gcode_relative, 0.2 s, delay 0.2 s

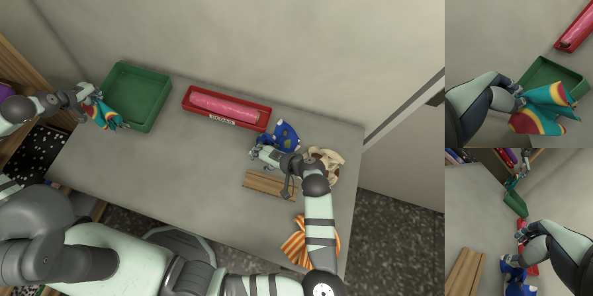R 474 -267 149, 8 24 -97, 33 91 26, 39, tips 12 14 105, 18 66 105, 3 66 106, -11 65 102. L 482 320 205, 18 1 -98, -98 0 -18, 0, tips 12 -35 102, 17 -48 104, 3 -48 105, -11 -45 103. Base. Camera 141 -262 957, 39 15 -91, 34 -94 -1

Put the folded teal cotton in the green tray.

T1 G91 G1 X0.0 Y0.0 Z0.0 A0.0 B0.0 C0.0 S39.6
T2 G91 G1 X25.2 Y1.9 Z-14.9 A0.1 B0.9 C0.0 S0.0
